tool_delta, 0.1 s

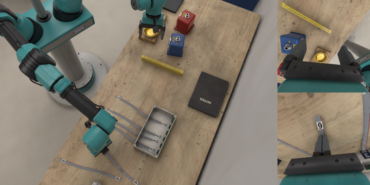R -171 1124 201, -1 100 1, 74 0 68, 1. L 60 972 714, -5 95 -31, -99 -1 12, 94. Camera 1144, 0 92 39, 100 0 0

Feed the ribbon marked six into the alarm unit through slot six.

R501500465500500500499 L500500500
